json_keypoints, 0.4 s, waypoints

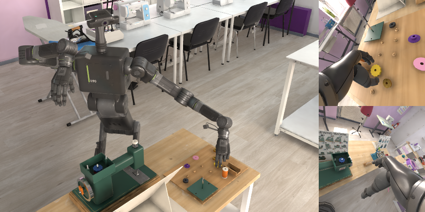R 503 9 537, 0 0 -100, 100 0 0, 96, tips 15 -12 123, 21 106 124, 4 106 125, -13 107 122, -28 104 102. L 259 719 42, 0 0 -100, -100 1 0, 53, tips 14 -13 124, 24 -80 125, 7 -81 125, -10 -41 66, -21 -39 60. Base. Camera 1712 638 1280, -84 -15 -52, -17 99 -1
{"right": {"points": [503.6, 9.0, 656.7, 445.4, 9.4, 536.8, 561.4, 9.3, 536.6], "thumb": [15.0, -12.1, 123.1], "index": [21.1, 105.6, 124.2], "middle": [4.0, 106.3, 125.3], "ring": [-12.5, 106.7, 121.6], "little": [-28.1, 104.4, 102.2]}, "left": {"points": [259.5, 719.3, 162.3, 223.0, 719.5, 42.3, 295.9, 718.9, 42.3], "thumb": [14.5, -12.6, 124.1], "index": [24.0, -80.4, 125.5], "middle": [6.5, -80.6, 125.2], "ring": [-9.6, -40.6, 66.0], "little": [-21.4, -38.8, 60.1]}, "base": [0.0, 0.0, 0.000]}

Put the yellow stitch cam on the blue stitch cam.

{"right": {"points": [503.9, 9.0, 656.6, 445.5, 9.4, 536.8, 561.5, 9.3, 536.4], "thumb": [14.9, -12.0, 123.1]}, "left": {"points": [260.2, 719.4, 148.0, 223.7, 719.6, 28.0, 296.7, 719.0, 28.1], "thumb": [14.6, -12.3, 124.1], "index": [24.0, -80.6, 125.5], "middle": [6.5, -80.4, 125.2], "ring": [-9.6, -40.6, 66.1], "little": [-21.2, -38.7, 60.1]}, "base": [0.0, 0.1, 0.000]}
